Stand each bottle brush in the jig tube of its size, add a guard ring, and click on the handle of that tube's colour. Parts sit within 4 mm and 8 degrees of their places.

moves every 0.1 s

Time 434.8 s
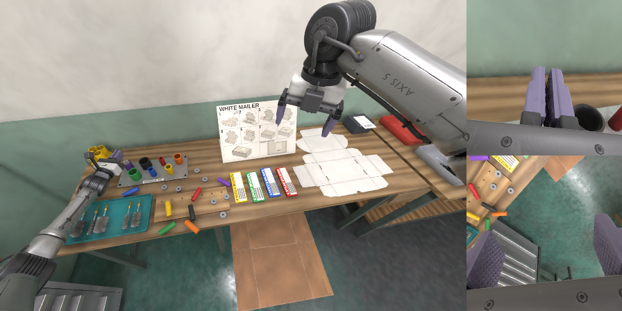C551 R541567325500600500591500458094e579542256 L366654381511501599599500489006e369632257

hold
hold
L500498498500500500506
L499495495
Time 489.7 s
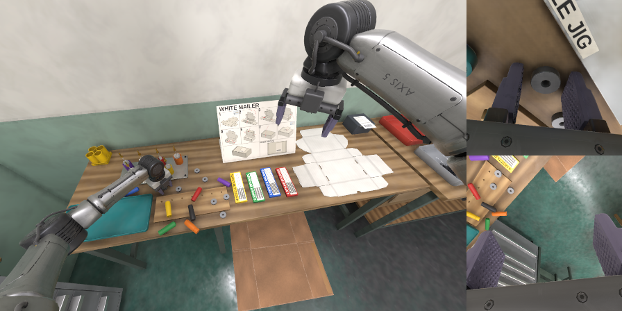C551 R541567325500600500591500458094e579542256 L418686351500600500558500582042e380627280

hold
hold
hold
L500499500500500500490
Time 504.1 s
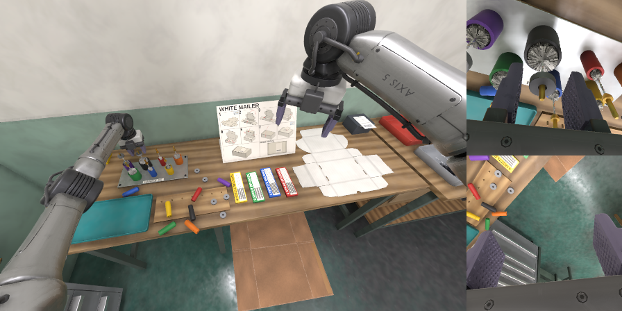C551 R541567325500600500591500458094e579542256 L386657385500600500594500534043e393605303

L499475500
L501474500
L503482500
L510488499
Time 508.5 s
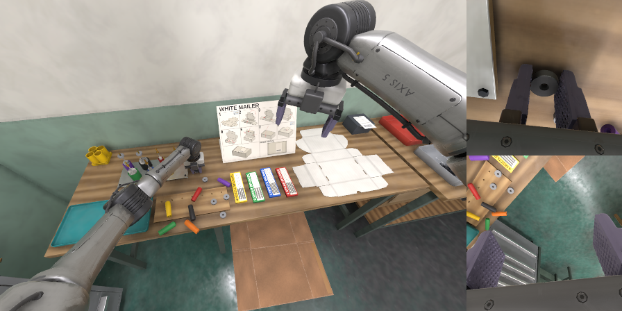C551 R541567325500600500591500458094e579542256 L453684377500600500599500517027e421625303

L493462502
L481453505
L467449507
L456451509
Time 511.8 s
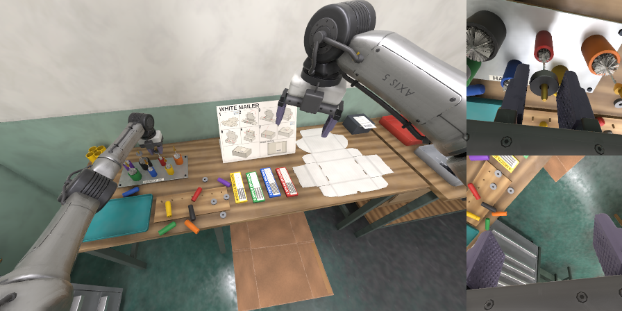C551 R541567325500600500591500458094e579542256 L407659387501600500599499517036e400609305

hold
hold
L500497500500500500506
L500493500
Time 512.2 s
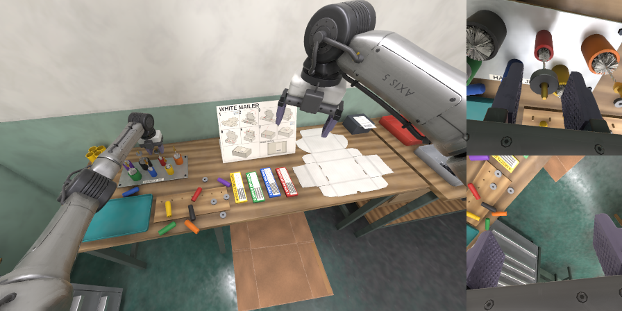C551 R541567325500600500591500458094e579542256 L407658387501600500599499517043e400609305

L500486500
L500480500
L504480498
L512487495
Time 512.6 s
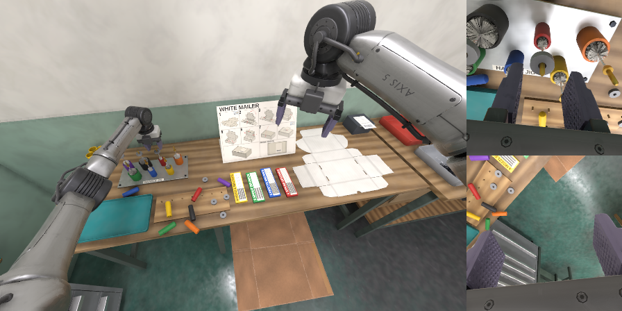C551 R541567326500600500591500458094e579542256 L408650386500600500599499517043e398607305

L526494490
L540496484
L549499480
L552504479
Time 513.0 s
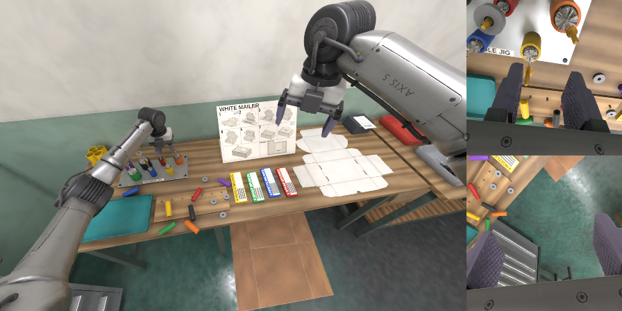C551 R541567325500600500591500458094e579542256 L423649380500600500599500517043e398611303

L553511479
L554518478
L554525478
L553531479500500500500
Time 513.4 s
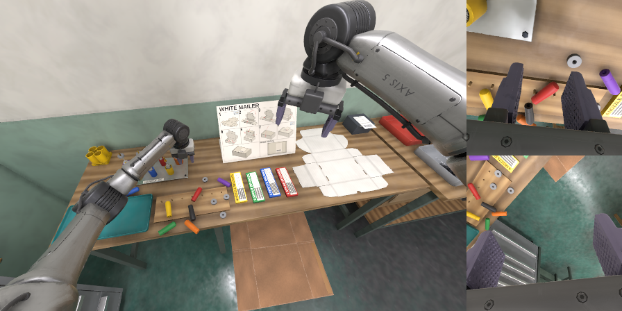C551 R541567325500600500591500458094e579542256 L450658369500600500599500517043e405620301

L548533481
L540530484
L526525489
L512519495
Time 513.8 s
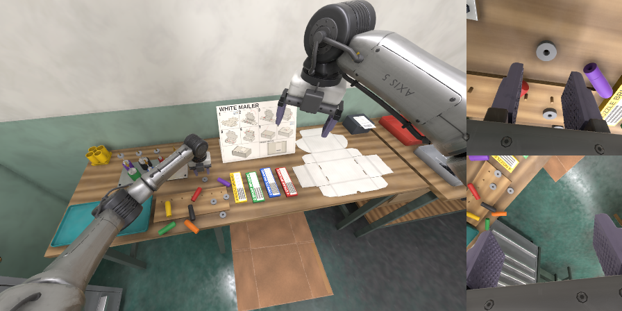C551 R541567325500600500591500458094e579542256 L464669363500600500599500517043e414628299

L503514499
L500510500
L500506500
hold
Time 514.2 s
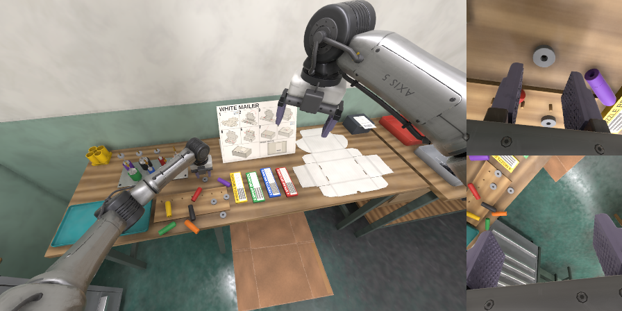C551 R541567325500600500591500458094e579542256 L465674363500600500599500517043e415629299

hold
hold
L499502501
L499506501
L500513500
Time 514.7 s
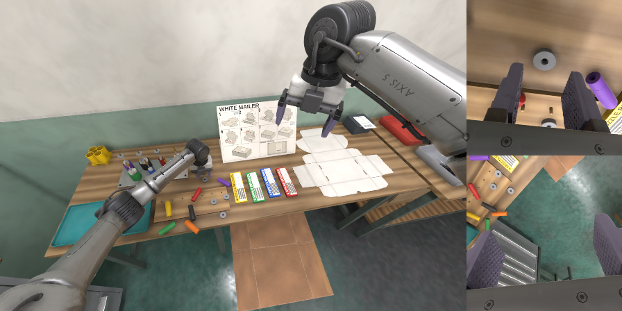C551 R541567325500600500591500458094e579542256 L465676363500600500599500517043e415629298

L500519500
L500522500
L500520500
L500514500
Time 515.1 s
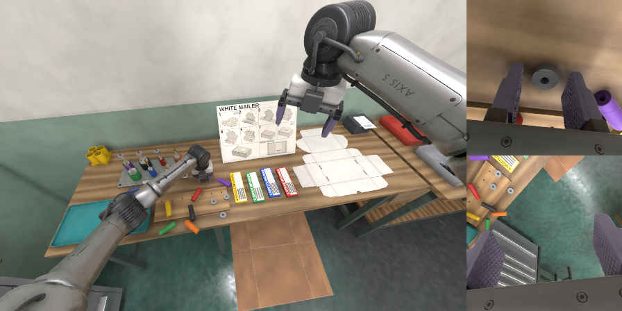C551 R541567325500600500591500458094e579542256 L465685363500600500599500517043e417631297

L500508500500499500463
L500504500
hold
hold
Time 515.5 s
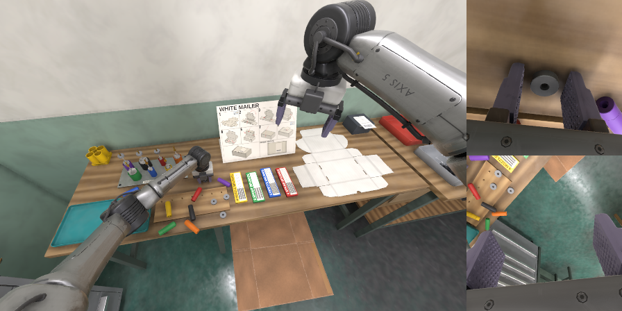C551 R541567325500600500591500458094e579542256 L465686363500600500598500518041e418632297

L500500500
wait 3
L500500500500500500490
L500500500500500500490
L500500500500500500490
L500496500
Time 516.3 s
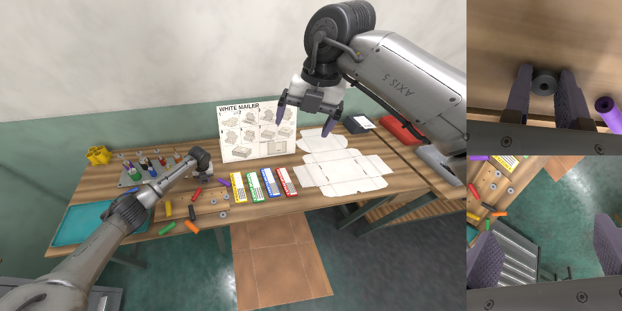C551 R541567325500600500591500458094e579542256 L465686363500600500598500518026e418632297

L500490500
L497480502
L492471506500498500500
L482467514500494500500e492490506
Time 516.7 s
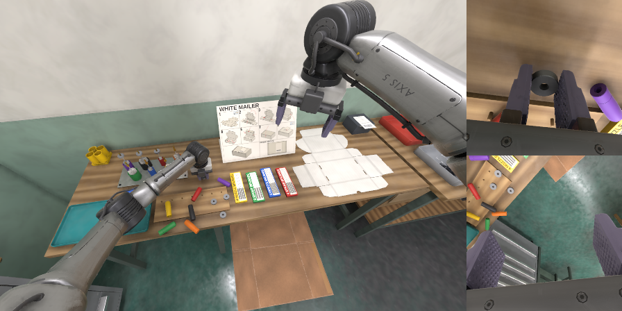C551 R541567325500600500591500458094e579542256 L463678364500600500598500519026e415630298

L472466521500491500500
L465468525500488500500
L461467528500487500500
L459467529500486500500
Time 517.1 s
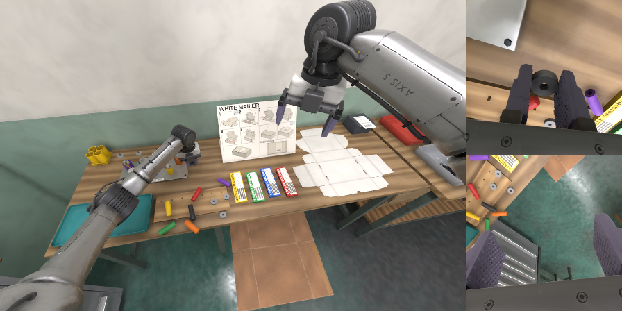C551 R541567325500600500591500458094e579542256 L451665373501600500594499533026e411622302

L459467529500486500500
L461470528500487501500
L465473526500489501500
L474484519500491500500
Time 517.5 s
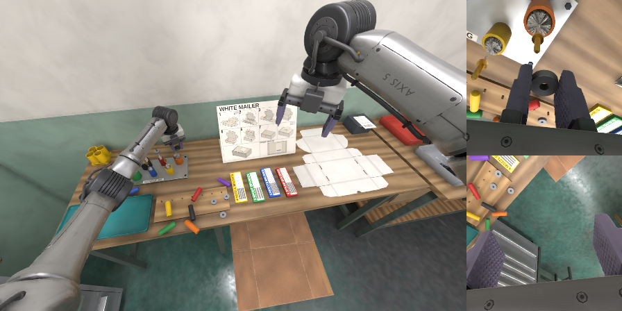C551 R541567325500600500591500458094e579542256 L432650387500600500585500553026e411610308

L484496511500494500500
L493503505
L499504502
L501503500
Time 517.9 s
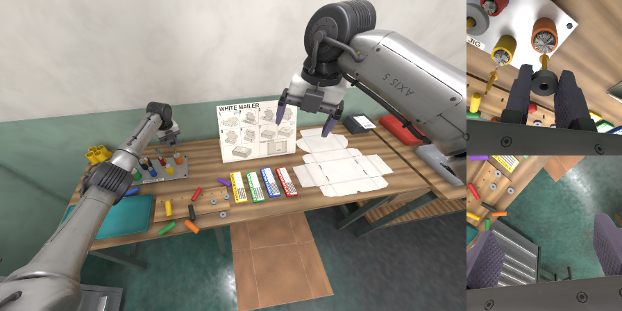C551 R541567325500600500591500458094e579542256 L427649390501600500582500557026e412607310

hold
hold
hold
L499502501
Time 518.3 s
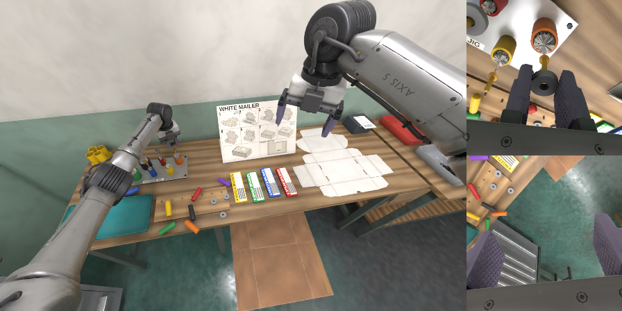C551 R541567325500600500591500458094e579542256 L428650390500600500582500557026e412607310

L499505501
L500507500
L500508500
L500510500
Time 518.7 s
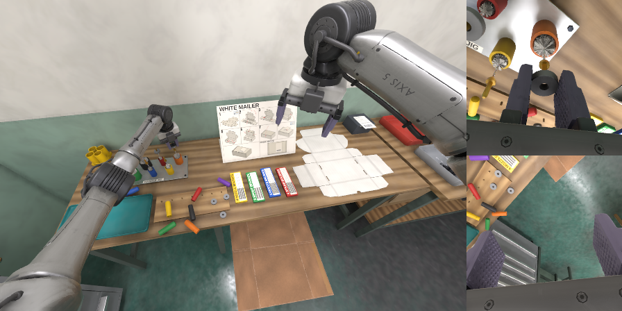C551 R541567325500600500591500458094e579542256 L427652390501600500582500557026e413608310

L500511500
L500510500
L500509500
L500507500
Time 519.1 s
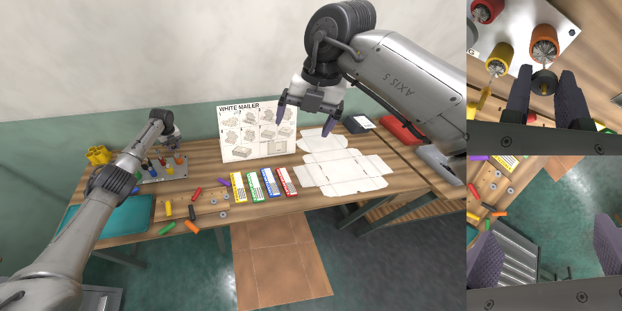C551 R541567325500600500591500458094e579542256 L427656390501600500582500557026e414609310

L500505500
hold
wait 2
L500500500500500500511
hold
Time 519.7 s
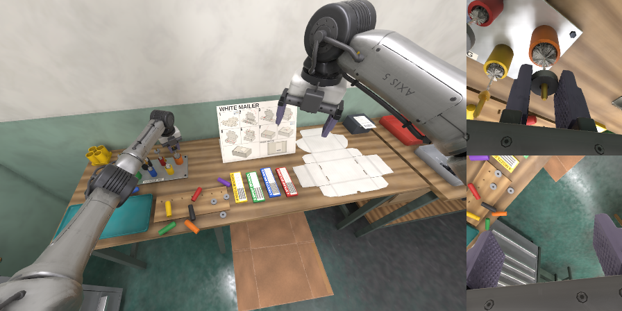C551 R541567325500600500591500458094e579542256 L427658390500600500582500557026e415609310

hold
hold
L500499500500500500506
L500495500
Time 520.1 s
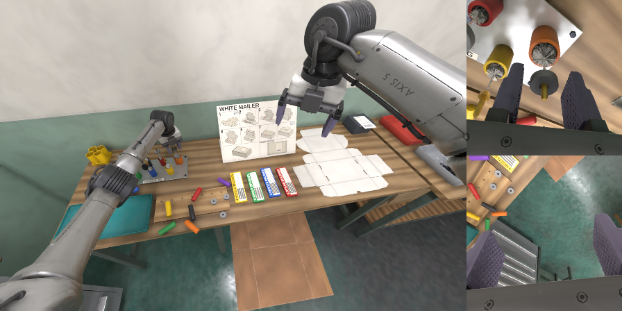C551 R541567325500600500591500458094e579542256 L427658390500600500582500557041e415609310

L500490500
L502484498500501500500
L506482493500503500500
L515492481500509500500
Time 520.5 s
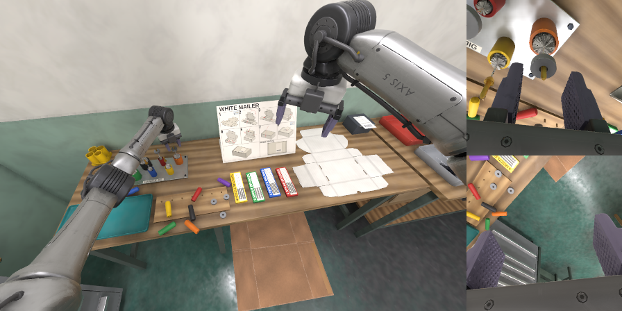C551 R541567326500600500591500458094e579542256 L429652389500600500583500556043e412609309

L526504470500514500500
L534513461500518500500
L539517456499521500500
L540518455499521500500
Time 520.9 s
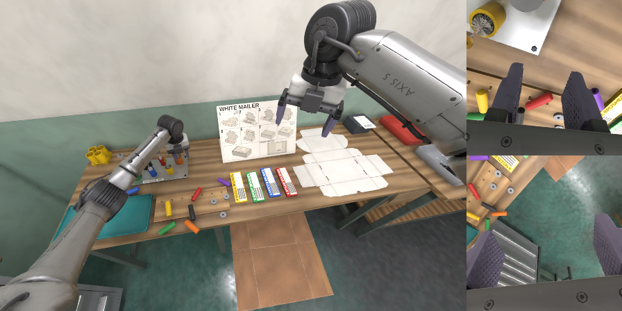C551 R541567325500600500591500458094e579542256 L442656374500600500595500532043e405619302

L540518455500521499500
L540518454500522499500
L540518454499522500500
L541518455499522500500
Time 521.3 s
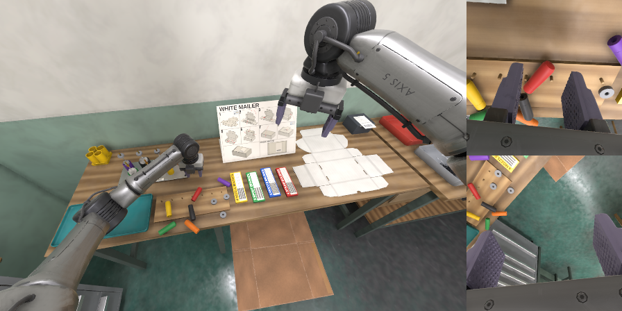C551 R541567325500600500591500458094e579542256 L457662356500600501600500504043e403628295

L540518456500521499500
L537516459500519499500
L532514464499517500500
L522509476499512500500
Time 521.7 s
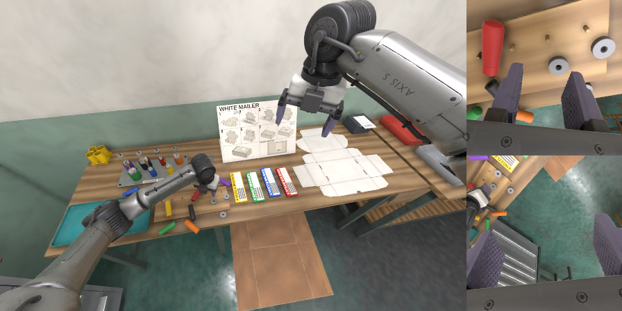C551 R541567325500600500591500458094e579542256 L476670336500600500596500471043e407633292

L511505488500506500500
L503502496500502500500
L500501499
L500500500
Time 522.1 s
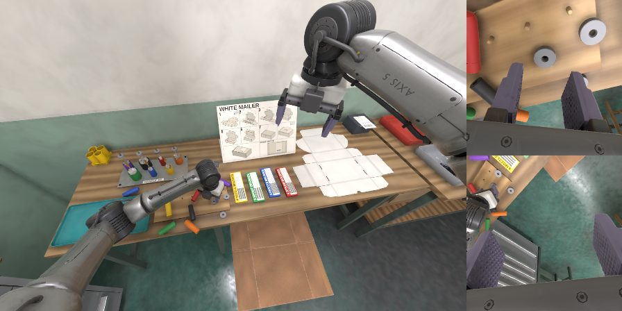C551 R541567325500600500591500458094e579542256 L479672332500600500594500466043e408635292

hold
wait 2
L500503500
L500507500
L500513500
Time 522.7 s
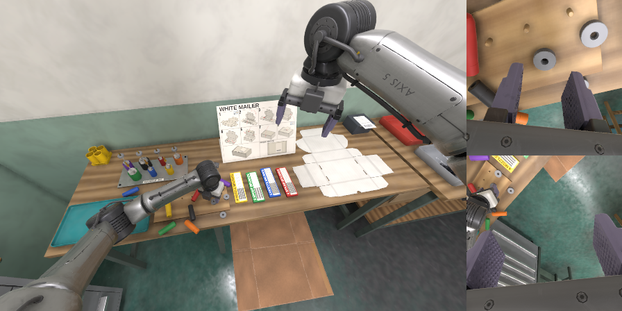C551 R541567325500600500591500458094e579542256 L479673332500600500594500466043e409635291

L500518500e503508494
L500521500
L500521500
L500515500
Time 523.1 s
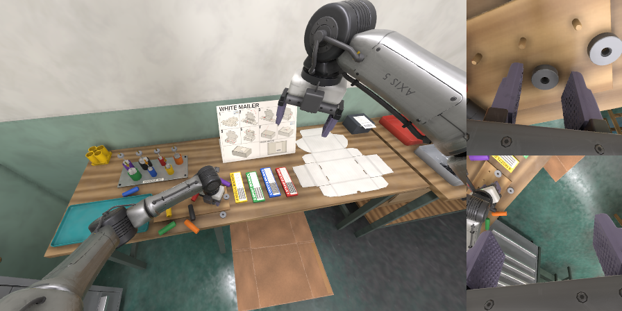C551 R541567325500600500591500458094e579542256 L479682333500600500594500466043e410638289

L500509500500500500463
hold
L500501500
hold
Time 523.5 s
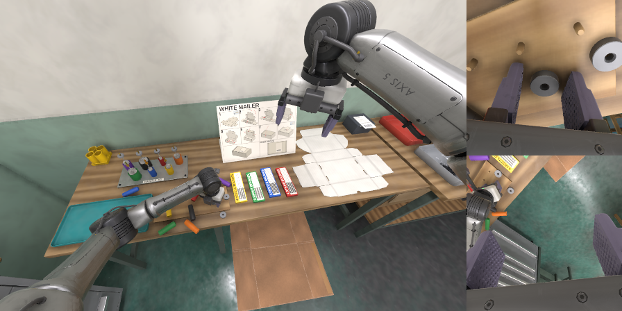C551 R541567325500600500591500458094e579542256 L479684332500600500594500466040e410638289

hold
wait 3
L500500500500500500490
L500500500500500500490
L500499500500500500490
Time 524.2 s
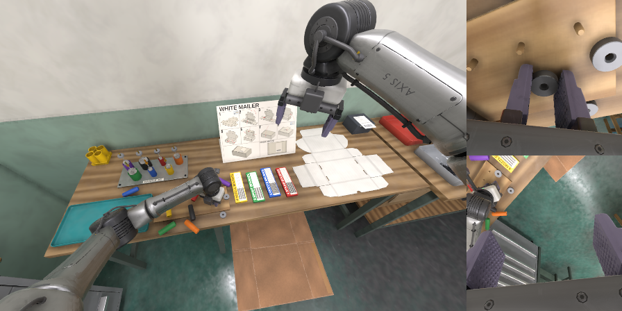C551 R541567325500600500591500458094e579542256 L479684332500600500594500466026e410638289

L500496500
L499490501
L496481502500499500500
L491474504500496500500
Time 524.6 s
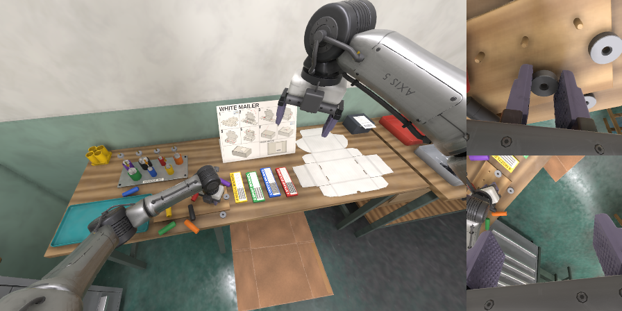C551 R541567325500600500591500458094e579542256 L478679333500600500594500467026e409637290

L476474508500490500500
L462479512500485500500
L451483515499481500500
L447485518499479500500e468488492
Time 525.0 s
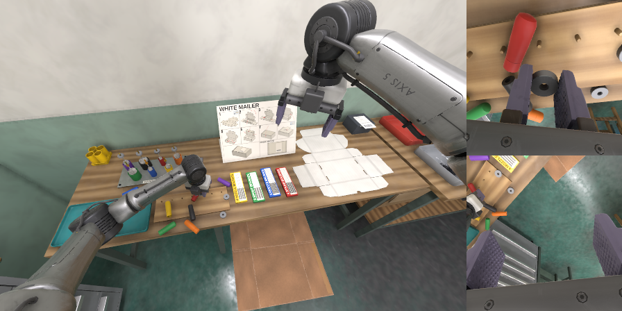C551 R541567325500600500591500458094e579542256 L463669338500600500599500487026e398632289

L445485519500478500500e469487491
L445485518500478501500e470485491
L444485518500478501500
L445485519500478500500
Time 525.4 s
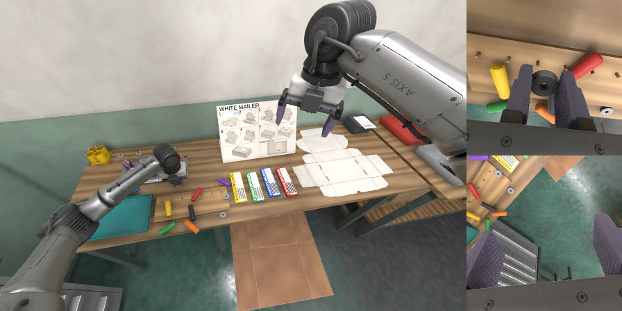C551 R541567325500600500591500458094e579542256 L438663346500600500598500521026e384625285

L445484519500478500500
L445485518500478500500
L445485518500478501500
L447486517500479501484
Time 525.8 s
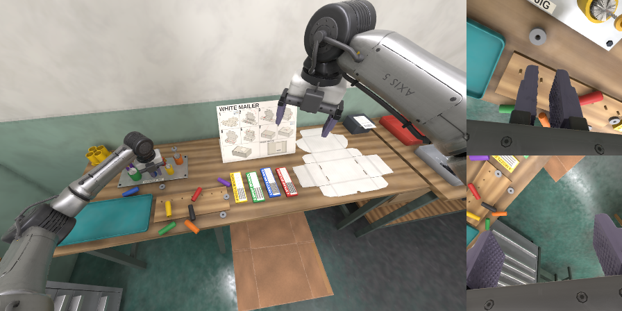C551 R541567325500600500591500458094e579542256 L414656354500600500585500553016e375617283

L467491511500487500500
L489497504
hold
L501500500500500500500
